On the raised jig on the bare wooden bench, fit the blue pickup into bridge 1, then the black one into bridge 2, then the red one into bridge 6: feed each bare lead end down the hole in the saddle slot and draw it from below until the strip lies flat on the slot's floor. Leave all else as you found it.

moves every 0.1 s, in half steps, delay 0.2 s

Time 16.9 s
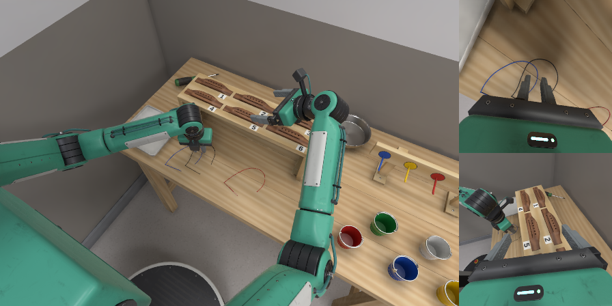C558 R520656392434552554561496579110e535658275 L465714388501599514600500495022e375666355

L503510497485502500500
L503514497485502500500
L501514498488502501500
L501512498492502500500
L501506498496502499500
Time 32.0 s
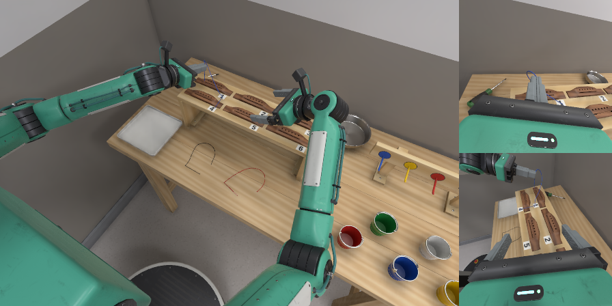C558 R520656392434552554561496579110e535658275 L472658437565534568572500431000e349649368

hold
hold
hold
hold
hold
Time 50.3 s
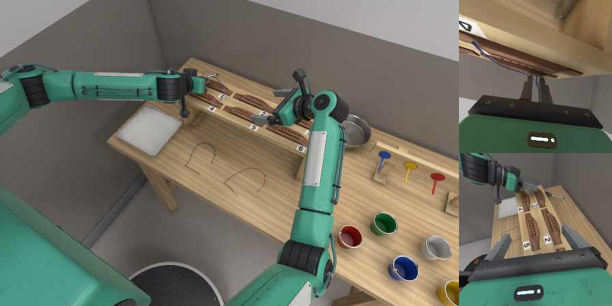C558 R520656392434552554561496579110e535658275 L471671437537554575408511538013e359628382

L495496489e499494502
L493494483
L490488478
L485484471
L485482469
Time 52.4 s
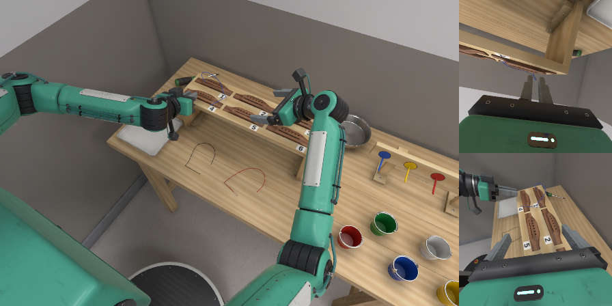C558 R519656392434552554561496579110e535658275 L461670412532543584405508532018e353634378

L507560475530488498500
L514570492530488498500e556550476
L519576507529490498500
L518574518527492499500
L515564523525492499500
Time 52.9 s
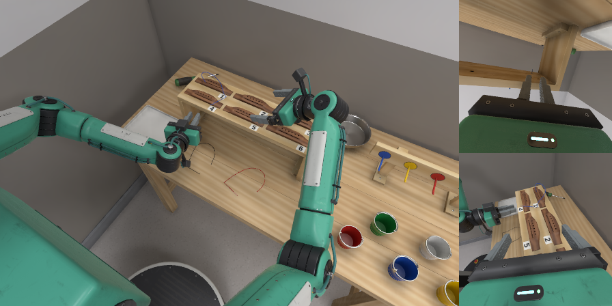C558 R520656392434552554561496579110e535658275 L464688407522517596403503522018e365649371

L512552521519492501500
L509534516513496501500
L505520509508498500500
L501508504
hold
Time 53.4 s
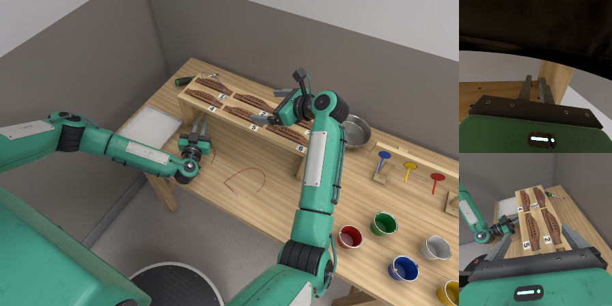C558 R520657392434552554561496579110e535658275 L467701412517500599401500517018e376657365

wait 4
L498498501
hold
hold
hold
L500492506502500499500
L500486515504500499500
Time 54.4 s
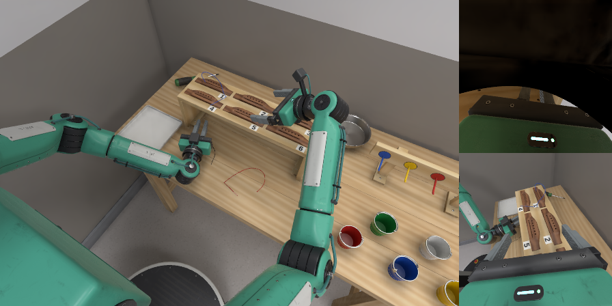C558 R520656392434552554561496579110e535658275 L467701413517500599401500517018e376657365

L504476528506500498500
L508466541510500499500
L509456554512500499500
L509452560514500498500e518474520
L508456558512500499500e520474519
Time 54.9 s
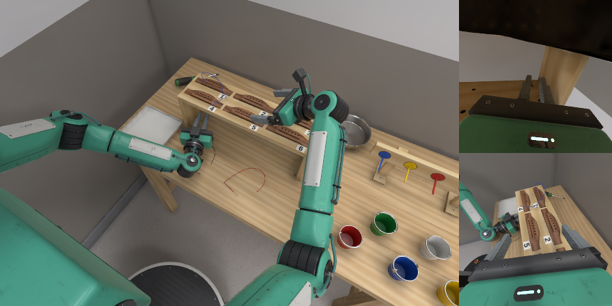C558 R520656392434552554561496579110e535658275 L469696421517494598401500517018e378653368

L508464550510500497500
L507472538508500498500
L504478528506500498500
L502484522
L503488518502500499500
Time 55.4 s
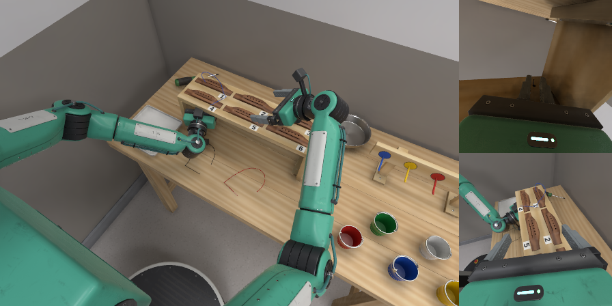C558 R520656392434552554561496579110e535658275 L471686435516484597401500517018e382649371

L501492510
L499494504
hold
hold
L499498498
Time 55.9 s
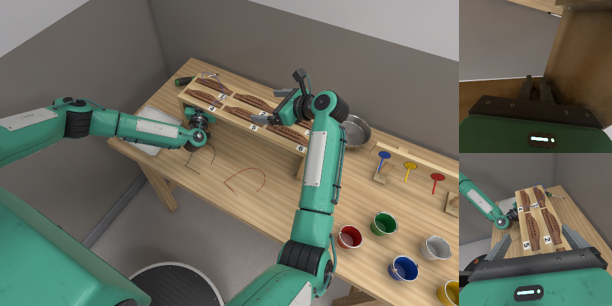C558 R520657392434552554561497579110e535658275 L472684439516483597401501517018e382648372

hold
L499498498502500499497
L499498498502500499496
hold
L499498498500500500497
hold
L498498499500500500497
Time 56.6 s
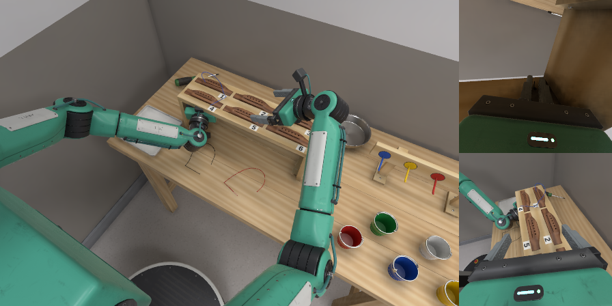C558 R520656392434552554561496579110e535658275 L472684439516482597401501517011e383648371

hold
L499496498500500500497
hold
hold
hold
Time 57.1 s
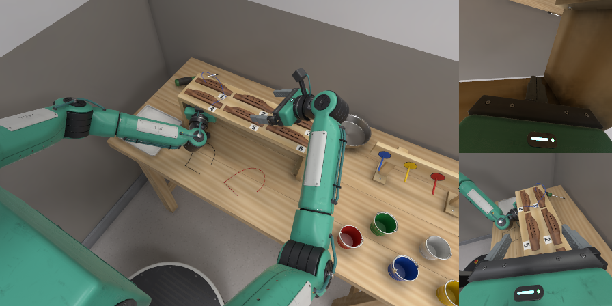C558 R520656392434552554561496579110e535658275 L472684439516482597401501517000e383648372

L498502499
L497508497
L498518494496500501500
L498528492492500502500
L496540485488500503500
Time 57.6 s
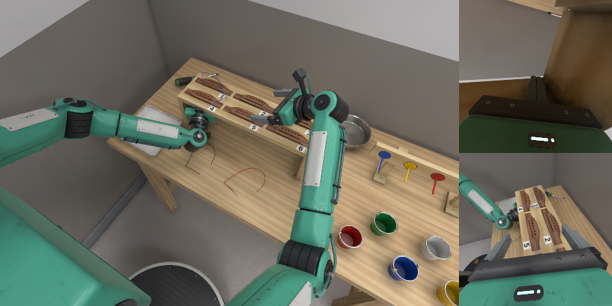C558 R520656392434552554561496579110e535658275 L472685439516483597401501517000e383649371

L493548477482502503500
L491548467476506505500
L486540458475510507500e466498505
L482532445474516510500
L479522440474522512500
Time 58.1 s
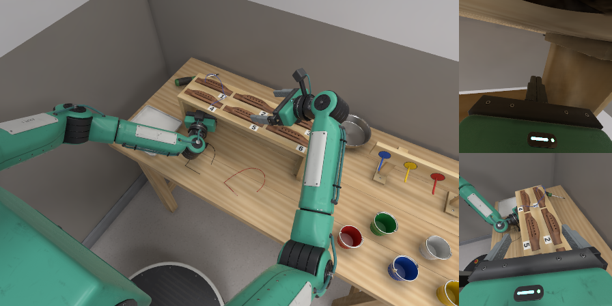C558 R520657392434552554561497579110e535658275 L470698433520500598402499520000e378651370

L477516434474526512500
L476512432474526512500
L476512430474526512500
L476512430474526512500e445468512
L474514430475526513500e449464512
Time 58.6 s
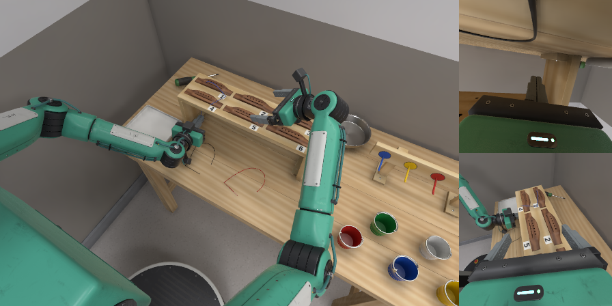C558 R520656392434552554561496579110e535658275 L464704416539527588409496541000e359645373

L474512432475526513500e455466509
L477510436478524510500e460470507
L480508443479520508500
L487506460485514506500
L491502477491508505500
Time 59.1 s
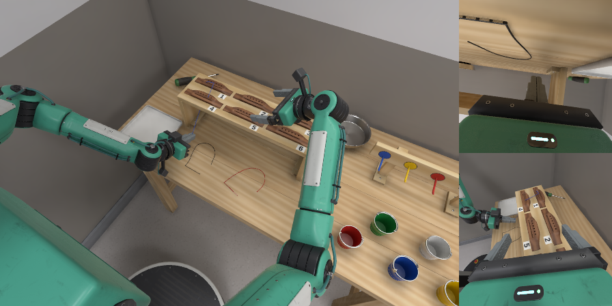C558 R519656392434552554561496579110e535658275 L457708397553550568421498562000e346637375

L497500488
hold
hold
hold
L499498498
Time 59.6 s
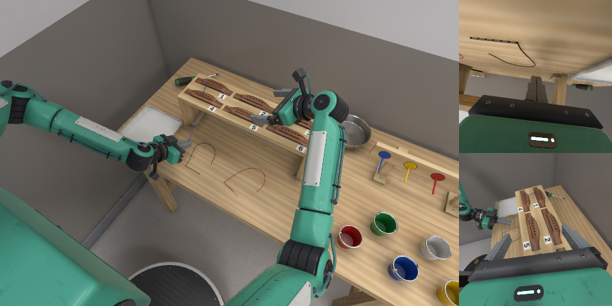C558 R520656392434552554561497579110e535658275 L456708393555556563425500566000e345635375

hold
hold
hold
hold
hold
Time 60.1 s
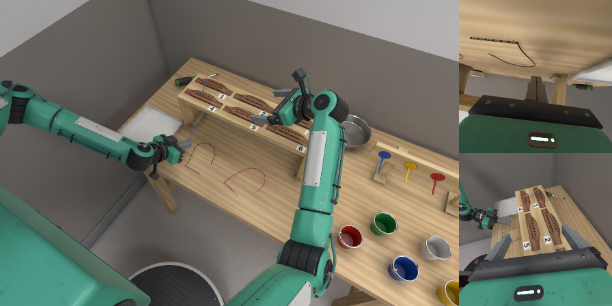C558 R520656392434552554561496579110e535658275 L456708393555556563425500566000e345635375

hold
hold
hold
hold
hold
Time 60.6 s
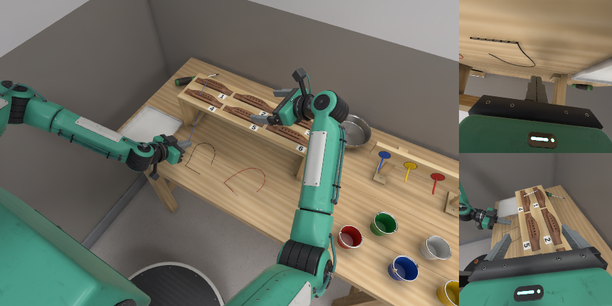C558 R520656392434552554561496579110e535658275 L456708393555556563425500566000e345635375

hold
hold
hold
hold
hold
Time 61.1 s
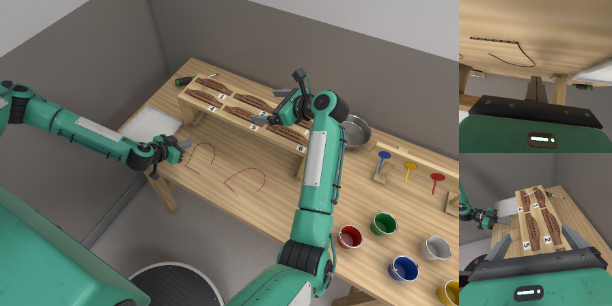C558 R520656392434552554561496579110e535658275 L456708393555556563425500566000e345635375

hold
R491498505500502500460
R481500514500504500460
R466504528500506500460
R453506540501510502500
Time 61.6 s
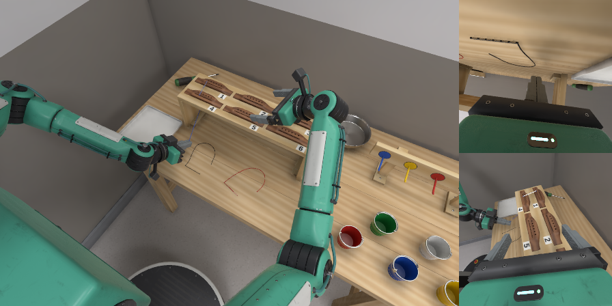C558 R518657393434552554562497578110e534658276 L456708393555556563425500566000e345635375

R440508552502512501500
R430510560502514501461
R425508565502514501500
R427510565502516501500
R427510565502516501500 L499498498
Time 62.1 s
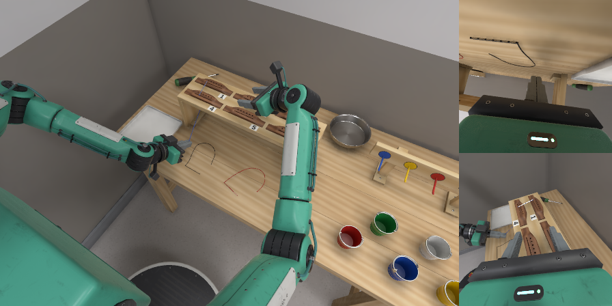C558 R503659407439551561570497572050e523659286 L455708393555556563425500566000e345635376

R427510565502516501500
R427510565502516501500
R428510562503514503500
R433512557502514501500
R441514550502514501500
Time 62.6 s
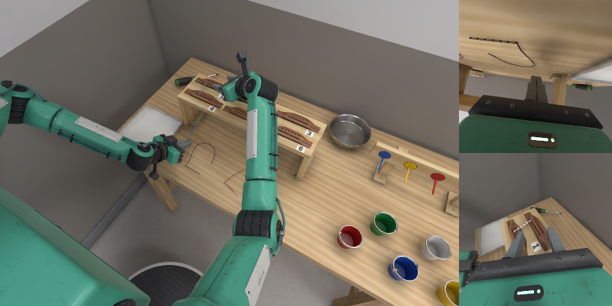C558 R482662426448548570579497561050e506656297 L455708393555556563425500566000e345635375

R459514537502510501500e466478528
R473516522500506500500
R486514510500504500500
R496508501
R501504498
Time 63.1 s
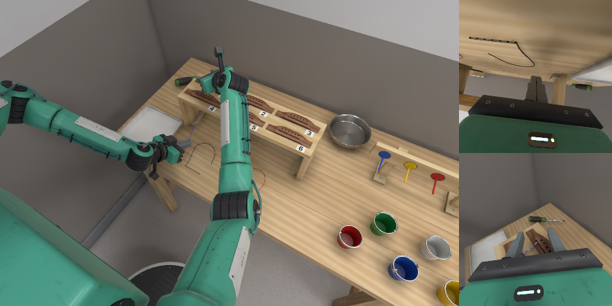C558 R470666438453547575584497554050e498652303 L455708393555556563425500566000e345635375

hold
hold
hold
hold
hold
R501496496
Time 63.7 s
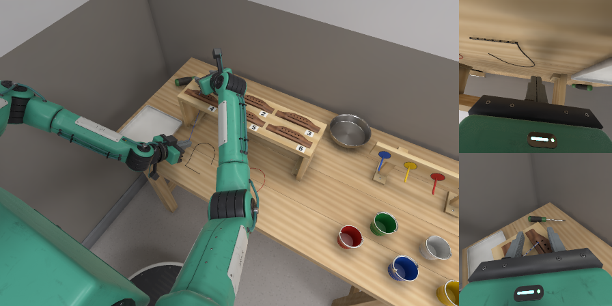C558 R469668438454547575584497554050e497652303 L455708393555556563425500566000e345635375

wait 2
R502500493505500495500
R504504493509500487500
R504510493507500490500
R504512493505500495500
R510508491
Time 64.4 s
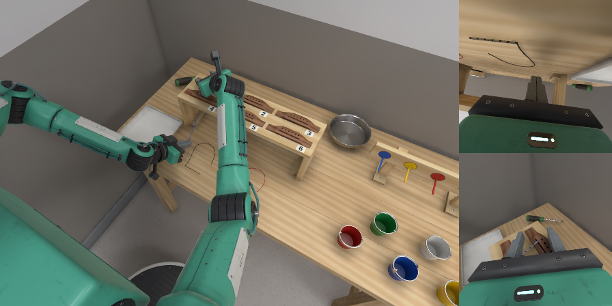C558 R470669437457547577584490553050e497654301 L455708393555556563425500566000e345635375

R517502487
R521498486
R522496483
R526496482
R526498482
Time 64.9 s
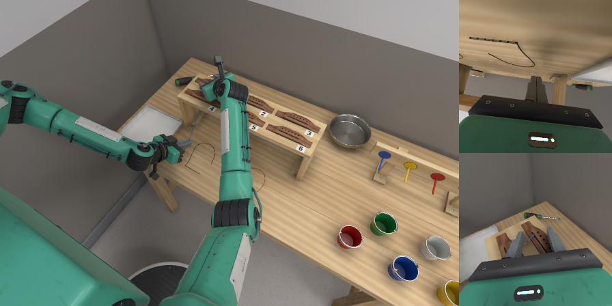C558 R474671435457546578584488553050e500657299 L455708393555556563425500566000e345635375

R524500483499500502500
R525502485497500503500
R523496487495500505500
R521494488496500507500
R516494491496500507500
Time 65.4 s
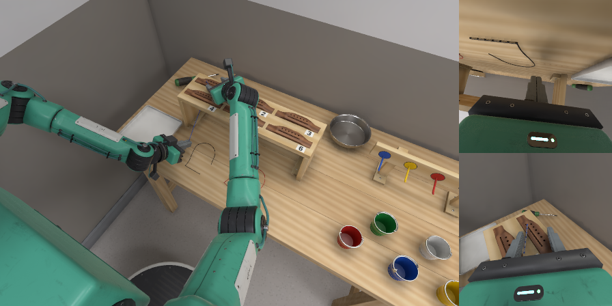C558 R481671431456547577584492553050e503659296 L455708393555556563425500566000e345635375

R511496495495500505500
R507496496
hold
hold
hold
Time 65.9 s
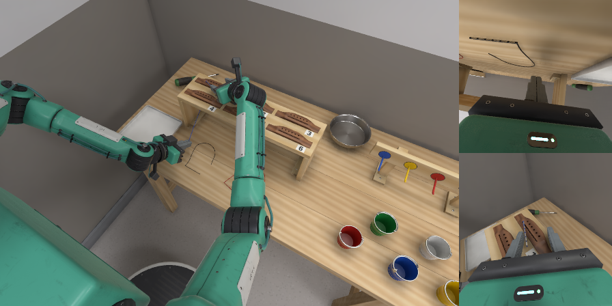C558 R484670430454547575584497553050e505658296 L455708393555556563425500566000e345635375

R504496499
R507496504501500502500
R510496505
R512498507
R510496507
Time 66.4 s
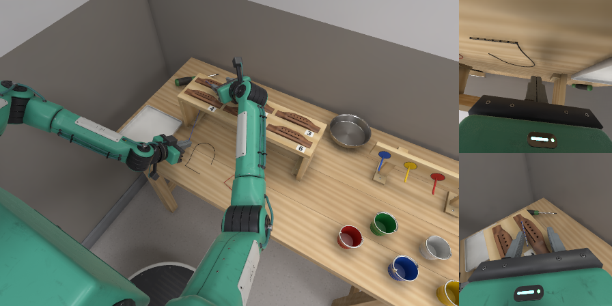C558 R485670431454547575584498554050e505657297 L455708393555556563425500566000e345635375

R508496506
R504498501
hold
hold
hold
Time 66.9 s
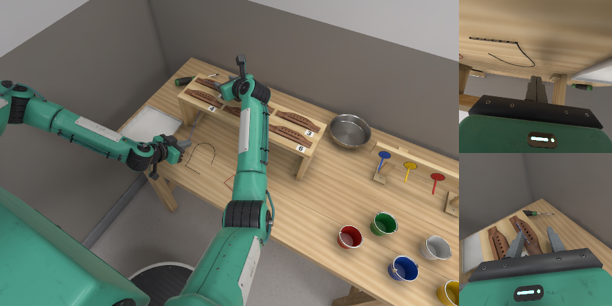C558 R487670433454547575584498554050e505655298 L455708393555556563425500566000e345635375

L499500496
L498502494
R501492496 L497502490
R502488493 L499502488
R508480485e517500495 L499502488
R514474475
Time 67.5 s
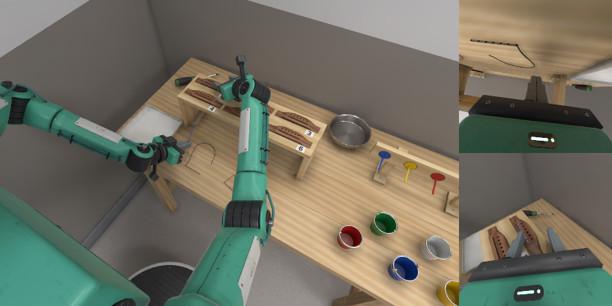C558 R487669433454547575584498553050e506655298 L455709392555556563425500566000e344636375

R518472470 L499500496
R518474468 L499498496
R515480473
R511486480
R507492488
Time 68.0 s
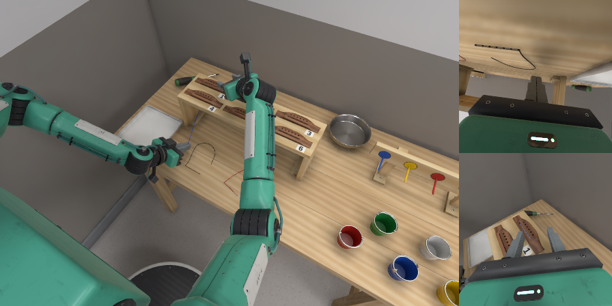C558 R491663426454547575585498553050e511659293 L455710391555556563425500566000e344636375

hold
R499498498
R499498498 L501498498
hold
hold
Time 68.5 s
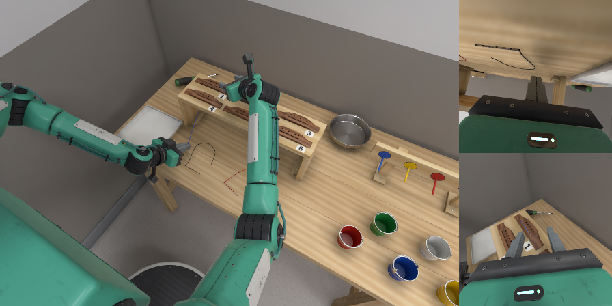C558 R492662425454547575585498553050e512659292 L454710391555556563425500566000e344637375

hold
L503498495
hold
hold
hold
